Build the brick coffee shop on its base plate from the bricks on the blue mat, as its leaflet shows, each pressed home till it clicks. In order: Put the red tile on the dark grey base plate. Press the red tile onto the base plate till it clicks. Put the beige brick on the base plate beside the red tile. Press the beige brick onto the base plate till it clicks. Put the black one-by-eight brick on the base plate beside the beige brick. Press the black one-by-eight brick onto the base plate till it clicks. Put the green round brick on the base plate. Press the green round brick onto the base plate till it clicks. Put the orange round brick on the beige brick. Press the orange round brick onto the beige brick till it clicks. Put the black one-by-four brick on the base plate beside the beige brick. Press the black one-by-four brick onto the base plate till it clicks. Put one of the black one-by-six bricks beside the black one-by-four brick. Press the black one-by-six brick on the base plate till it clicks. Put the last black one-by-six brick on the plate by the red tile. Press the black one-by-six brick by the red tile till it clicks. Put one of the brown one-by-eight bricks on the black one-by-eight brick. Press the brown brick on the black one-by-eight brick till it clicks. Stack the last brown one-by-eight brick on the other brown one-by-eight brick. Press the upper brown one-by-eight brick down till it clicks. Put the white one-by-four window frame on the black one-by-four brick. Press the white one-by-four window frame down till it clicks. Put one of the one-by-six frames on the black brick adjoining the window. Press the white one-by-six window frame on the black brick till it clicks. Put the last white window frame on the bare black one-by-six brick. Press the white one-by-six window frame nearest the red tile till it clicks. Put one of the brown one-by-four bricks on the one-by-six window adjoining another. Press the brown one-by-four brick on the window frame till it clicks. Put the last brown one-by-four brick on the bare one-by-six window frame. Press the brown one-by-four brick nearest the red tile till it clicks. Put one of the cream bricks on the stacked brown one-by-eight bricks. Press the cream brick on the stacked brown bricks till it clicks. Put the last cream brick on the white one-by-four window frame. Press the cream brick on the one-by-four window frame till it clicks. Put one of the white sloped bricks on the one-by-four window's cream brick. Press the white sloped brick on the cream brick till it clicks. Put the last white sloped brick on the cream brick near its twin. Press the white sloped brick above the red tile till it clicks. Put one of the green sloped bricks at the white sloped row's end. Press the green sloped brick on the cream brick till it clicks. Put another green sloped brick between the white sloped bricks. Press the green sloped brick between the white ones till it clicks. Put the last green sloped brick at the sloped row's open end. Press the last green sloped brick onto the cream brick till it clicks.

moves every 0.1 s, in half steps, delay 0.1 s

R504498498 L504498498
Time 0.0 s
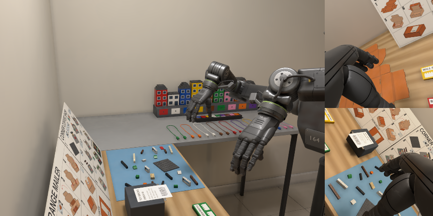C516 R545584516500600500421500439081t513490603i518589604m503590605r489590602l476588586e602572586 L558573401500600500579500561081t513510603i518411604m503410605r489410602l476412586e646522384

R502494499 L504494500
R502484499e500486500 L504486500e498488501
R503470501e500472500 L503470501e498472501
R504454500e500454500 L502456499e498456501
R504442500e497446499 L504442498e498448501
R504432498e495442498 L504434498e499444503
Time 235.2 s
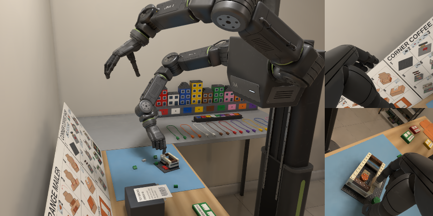C516 R505632541509599508553502415028t513511605i513566604m505536562r492534555l482533550e520543603 L474535479500600500596500528081t513510603i518411604m503410605r489410602l476412586e549484431

R503484497i499502501
Ri500501500
R504492498i501499500
hold
hold
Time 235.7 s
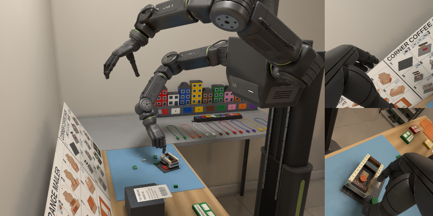C516 R505630541509599509553503415029t513511605i512568606m505536562r492534555l482533550e520542604 L473535479500600500596500528081t513510603i518411604m503410605r489410602l476412586e550484431

hold
R496496500501514502500t500503500i500497500
R489492500499530503500t500505500i500495500
R481490502500550504500i500495500
R477492501501564506500t500502500e519482529
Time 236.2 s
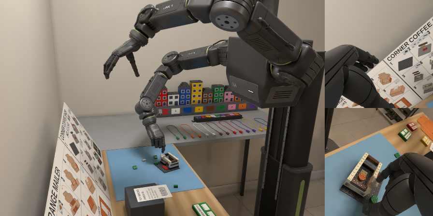C516 R504629541509599509547503412025t513513605i513565606m505536562r492534555l482533550e521542605 L473535479500600500596500528081t513510603i518411604m503410605r489410602l476412586e550484431

R473494503501570506500t500508499i500492499m500500499r500500499l500500499e518482527
R472496501499574507500t500501500i500497500m500501500r500499500l500499500e517480525
R472498501499574507500i499500500e512482519
R473502503499574509500t499498500m500500501r500500501l500500501
R473504503501572508500i500502500e503484507
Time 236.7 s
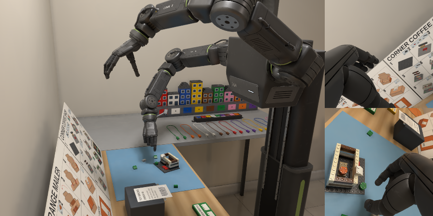C516 R498628541508600505499505400018t513518604i513560605m505537562r492534555l482533550e525538611 L473535479500600500596500528081t513510603i518411604m503410605r489410602l476412586e550484431

R474506500499572507500e510506509
R475510498499572507500
R474514500499574507500
R472524501499574509500
R469532504499572509500
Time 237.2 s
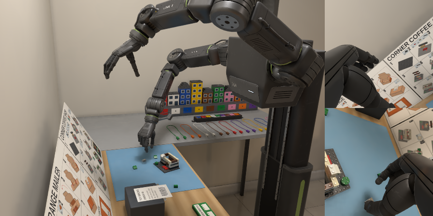C516 R492631541505600502450504414020t512517604i513561606m505536563r492534556l482533550e528540614 L473535479500600500596500528081t513510603i518411604m503410605r489410602l476412586e550484431

R476544504499560509500
R482550503499544507500
R492540501500526504500
hold
hold
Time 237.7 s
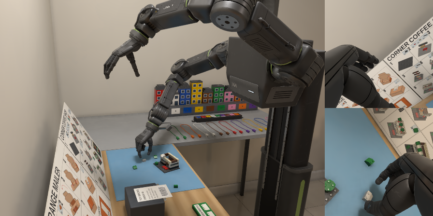C516 R487640542500600500420500440020t512517604i513562606m505536563r492534556l482533550e533554612 L473535479500600500596500528081t513510603i518411604m503410605r489410602l476412586e550484431

hold
R502500499
hold
R502506499t500505500i499495500
R503516501
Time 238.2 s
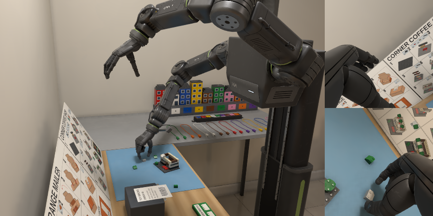C516 R487640542500600500419500441019t512517604i513561606m505536563r492534556l482533550e533554612 L473535479500600500596500528081t513510603i518411604m503410605r489410602l476412586e550484431

R503522501i500494500
R503520501t500504500i500494500
R504512498t500503500i500494500
Rt500504500i500494500
Rt500504500i501493500
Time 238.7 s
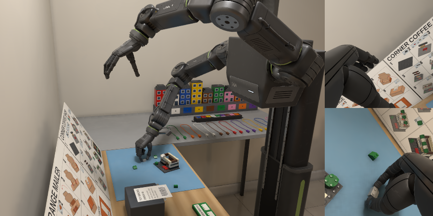C516 R487644542500600500419500441008t513524604i513552606m505536562r492534556l482533550e533556611 L473535479500600500596500528081t513510603i518411604m503410605r489410602l476412586e550484431

Rt500504500i501493500
R502500499t501502500i501496499
Rt501506498i502492496m500500498r500500498l501500498
Rt501509497i502490495m500500497
Ri501491496r500500497
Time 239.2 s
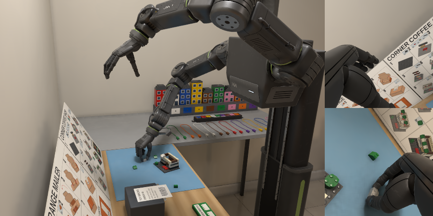C516 R487644542500600500419500441006t513525605i514549606m505536562r492534555l482533550e533556611 L473535479500600500596500528081t513510603i518411604m503410605r489410602l476412586e550484431

Rt501511497i501490497m500500497l501500498
Rm500500497r500500498
Rr500500498l500500498
hold
R504496498t501510498m500500497r500500498l500500498
R506474498500494500500
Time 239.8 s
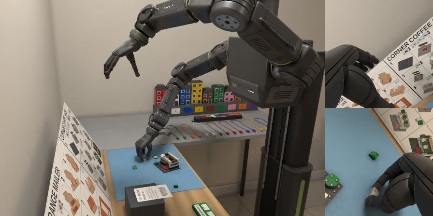C516 R487644542500600500419500441005t513525604i513549606m505536557r492534551l482533546e533556611 L473535479500600500596500528081t513510603i518411604m503410605r489410602l476412586e550484431

R510448493500488500500r500500498l500500498
R519428490501472502500m500500498r500500498
R530424483500456500500
R539434479500444500500e483438511
R542448476500436500500t501510497m500501499r500501499l500501499e475436502
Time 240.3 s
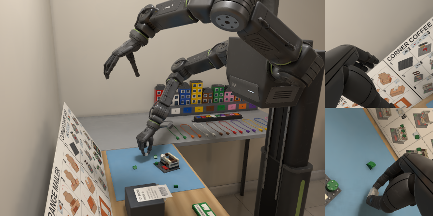C516 R489635541500600500428500431005t513525605i513549606m505537554r492534549l482533544e533550614 L473535479500600500596500528081t513510603i518411604m503410605r489410602l476412586e550484431

R546462474500432500500
R546472474500430500500
R546480474499430498500e458450472
R544484475500432500500r500501499l500501499e465464474
R546488474500432500500e475488476
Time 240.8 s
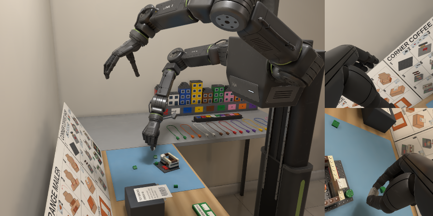C516 R498626536499600500468500405006t513525605i513549606m505538553r492535548l482534543e527537613 L473535479500600500596500528081t513510603i518411604m503410605r489410602l476412586e550484431

R547492472500430500500
R548496471499430498500
R548498471499428498500
R547502472499430498500
R544508475500432500500
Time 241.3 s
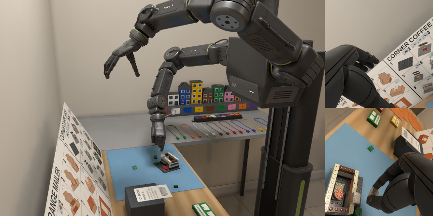C516 R507625531500600500518500402006t513526605i513549606m505538553r492535547l482535543e522537609 L473535479500600500596500528081t513510603i518411604m503410605r489410602l476412586e550484431

R533526481500450500500
R523540488500468500500
R513536495
R507520497
hold
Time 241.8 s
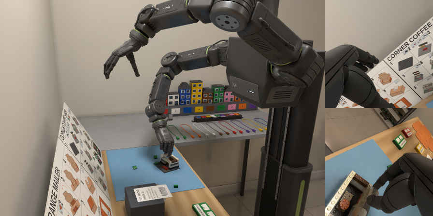C516 R513631527500600500550500413006t513526605i513549606m505538553r492535547l482535543e519543602 L473535479500600500596500528081t513510603i518411604m503410605r489410602l476412586e550484431

hold
hold
R501502497501500502500e492494491
R501506497503498503500e491496489
R501508497
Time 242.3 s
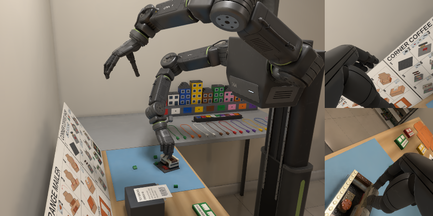C516 R513632527500600500550500413006t513526605i513549606m505538553r492535547l482535543e519543602 L473535479500600500596500528081t513510603i518411604m503410605r489410602l476412586e550484431

R504508498
R504506498
R504504498
hold
R502502499
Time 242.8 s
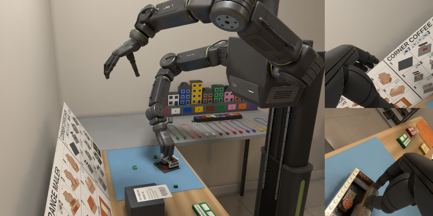C516 R513633527499600501551502414006t513525605i513549605m505538553r492535547l482535543e518544601 L473535479500600500596500528081t513510603i518411604m503410605r489410602l476412586e550484431

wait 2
Rt501508498i501493498
R502500499t500503499i500498499
Rt500499500i500501500
Rt500499500i500502500
R502498499t500498500i500502500
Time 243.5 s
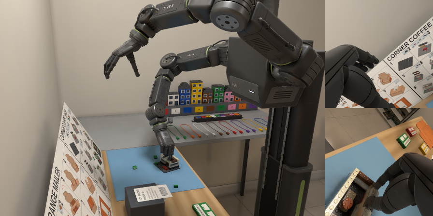C516 R513633527499600501551502414008t513524605i513550605m505538553r492535547l482535543e518544601 L473535479500600500596500528081t513510603i518411604m503410605r489410602l476412586e550484431

R502494499t500498500i499503500
R502482499t500495500i499507500m500500501r500500501l500500501
R504474498t500496500i499507500m500500503r500498503
R504478498t500498500m500499504r500499505l500499503
R504486498m500499506l501498505
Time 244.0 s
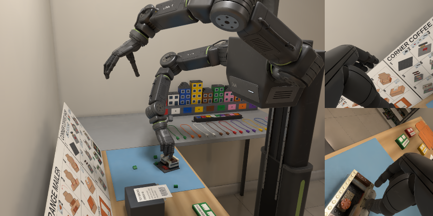C516 R513631527499600501551502414016t512519605i512557605m505537555r492534549l481535543e518543601 L473535479500600500596500528081t513510603i518411604m503410605r489410602l476412586e550484431

Rt500501500r500500502
Rm500501503r500500502l500500502
Rm500500502l500500501
Rm500500502r500500502l500500501
R495498509503500497500t500495500i500505500m500500502l501499502
R482498525509498490500t500491500i500508500m500500502r500500502l500500501
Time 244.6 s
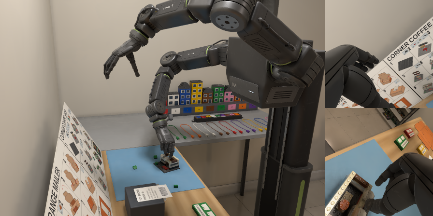C516 R513630527499600501551502414015t513520605i512559606m505536561r492534554l482533548e518542602 L473535479500600500596500528081t513510603i518411604m503410605r489410602l476412586e550484431

R474496535513496484500t500492500l500500501
R475498534513496484500
R483500522508496488500
R494502511
R500506504
